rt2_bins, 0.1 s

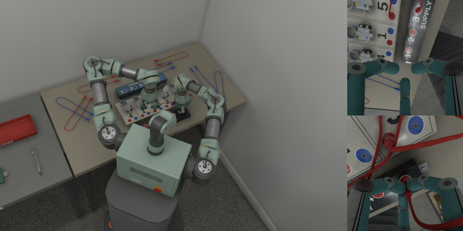R 551 7 48, -1 -17 -98, -12 -98 17, 7, tips 0 -8 130, 12 5 132, -12 4 133. L 384 170 187, 0 0 -100, 0 -100 0, 23, tips 0 20 132, 17 -10 132, -17 -10 132. Base. Camera -560 -156 1540, 57 11 -81, 34 -93 11

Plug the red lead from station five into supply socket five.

0 128 128 128 128 128 128 255 128 128 128 128 128 128 128 128 128 128 128 128 128 128 128 213 128 128 128 128 128 128 128 128 128 128 128 128
